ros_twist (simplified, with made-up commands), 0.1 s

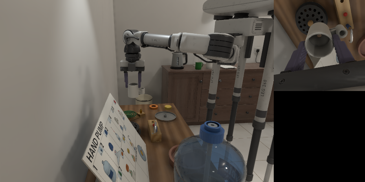R 727 -137 264, 0 0 -100, -83 56 0, 51. Base. Camera 1105 607 504, -45 -84 -31, -88 48 -2

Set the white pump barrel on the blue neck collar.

twist: {linear: {x: 0.016, y: 0.209, z: 0.094}, angular: {x: -0.05, y: 0.00, z: 0.70}}
gripper: {position: 0.043}
cmd_vel: {linear: {x: 0.000, y: 0.000}, angular: {z: 0.00}}
